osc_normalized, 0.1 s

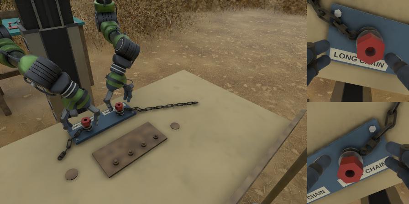R 385 -100 919, 0 -3 -100, -40 -91 2, 74, tips 0 -46 145, 12 45 147, -12 45 147. L 359 77 920, -1 2 -100, 17 -99 -2, 74, tips 0 46 145, 12 -45 146, -12 -45 146. Base. Camera 932 -235 1411, -59 53 -60, 65 76 3

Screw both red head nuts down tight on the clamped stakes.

[0.006, -0.009, 0.009, 0.011, 0.000, 0.082, -0.16, 0.000, 0.000, 0.000, 0.000, 0.000, 0.000, 0.000, 0.000, 0.000, -0.017, 0.029, 0.011, -0.003, -0.005, -0.010, -0.17, 0.000, 0.000, 0.000, 0.000, 0.000, 0.000, 0.000, 0.000, 0.000, 0.000, 0.000, 0.000]
